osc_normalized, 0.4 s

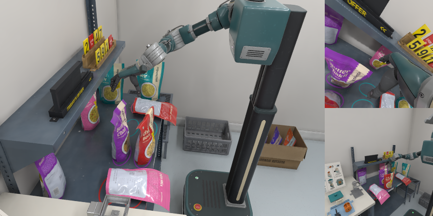R 535 97 287, 9 -1 -100, 99 -12 9, 96, tips 15 -15 121, 21 104 125, 4 109 124, -13 110 120, -27 106 101. Base. Camera 317 1054 850, 5 -83 -55, -99 -9 5

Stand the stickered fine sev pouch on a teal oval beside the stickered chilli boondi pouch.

[-0.109, -0.738, -0.012, -0.033, -0.126, -0.356, -1.00, 0.000, 0.000, 0.000, 0.000, 0.000, 0.000, 0.000, 0.000, 0.000, 0.000, 0.000, 0.000, 0.000, 0.000, 0.000, 0.000, 0.000, 0.000]
